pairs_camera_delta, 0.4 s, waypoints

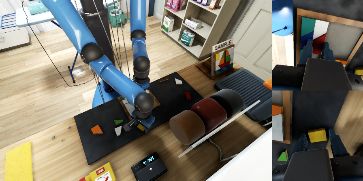R 30 180 667, 0 60 80, 79 49 -36, 53. L 25 16 772, 0 60 80, 49 70 -53, 25. Base. Camera 1449, 0 -60 -80

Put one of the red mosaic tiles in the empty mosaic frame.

R: position x=+0 y=+0 z=+1 grip=-19 | L: position x=+0 y=+0 z=+1 grip=+15 | base forward=+0 left=+0 turn_left=+0.0
